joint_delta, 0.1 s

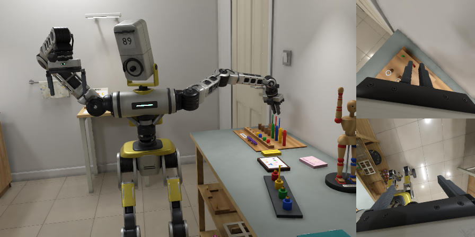R joints 8 139 26 102 -33 104 -151, 282 -289 397, 0 0 -100, 0 -100 0, 110. L joints 69 138 -101 54 -75 61 -144, -195 787 123, -19 33 -93, 86 51 0, 17. Torso joints 333. Base. Camera 1483 -9 559, -96 11 -24, 13 99 -5

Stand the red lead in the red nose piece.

L515493476505492484514500 B500500500
